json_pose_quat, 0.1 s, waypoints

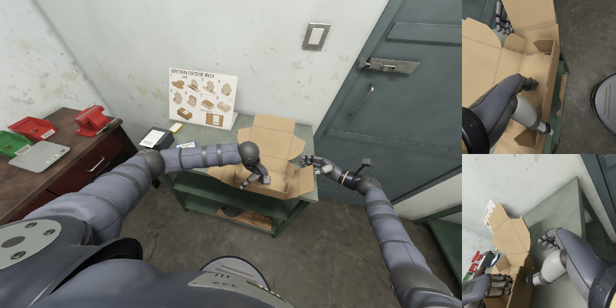R 602 -200 913, -12 98 -17, 97 8 -23, 80, tips 15 -1 124, 21 94 125, 4 94 125, -12 95 122, -28 96 107. L 467 15 875, -21 25 -95, -63 70 33, 96, tips 14 11 123, 21 -106 124, 7 -99 126, -12 -107 121, -28 -104 102. Base. Head 15 50. Camera 122 19 1473, 62 17 -77, 26 -97 0
{"right": {"position": [0.602, -0.200, 0.913], "rotation": [0.529, -0.571, -0.509, -0.367], "gripper": 0.080, "thumb": [0.015, -0.001, 0.124], "index": [0.021, 0.094, 0.125], "middle": [0.004, 0.094, 0.125], "ring": [-0.012, 0.095, 0.122], "little": [-0.028, 0.096, 0.107]}, "left": {"position": [0.467, 0.015, 0.875], "rotation": [0.054, 0.352, -0.921, -0.156], "gripper": 0.096, "thumb": [0.014, 0.011, 0.123], "index": [0.021, -0.106, 0.124], "middle": [0.007, -0.099, 0.126], "ring": [-0.012, -0.107, 0.121], "little": [-0.028, -0.104, 0.102]}, "base": [0.000, 0.000, 0.000], "head": [0.262, 0.873]}

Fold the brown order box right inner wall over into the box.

{"right": {"position": [0.606, -0.180, 0.918], "rotation": [0.554, -0.584, -0.485, -0.341], "gripper": 0.079, "thumb": [0.015, 0.000, 0.124], "ring": [-0.013, 0.095, 0.122]}, "left": {"position": [0.463, 0.021, 0.863], "rotation": [0.068, 0.349, -0.918, -0.179], "gripper": 0.091, "thumb": [0.013, 0.008, 0.124], "index": [0.022, -0.107, 0.124], "middle": [0.007, -0.093, 0.128], "little": [-0.028, -0.104, 0.103]}, "base": [0.000, 0.000, 0.001], "head": [0.259, 0.873]}
